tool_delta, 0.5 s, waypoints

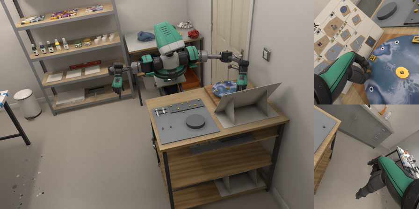R -408 1069 1648, 0 100 0, -14 0 -99, 70, tips 15 -12 123, 16 102 125, 6 44 74, -10 40 66, -22 39 60. L 505 1168 1664, 0 100 0, 32 0 95, 6, tips 15 -36 124, 23 -56 124, 7 -57 125, -10 -43 56, -22 -42 51. Base. Camera 1246, -7 59 81, 99 12 0

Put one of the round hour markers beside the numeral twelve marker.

R500500500500500500499t500500500i500503499m500500500r500500500l500500500 L500500499500500500502t500502500i500498500m500498500r500501500l501500500 B500500500
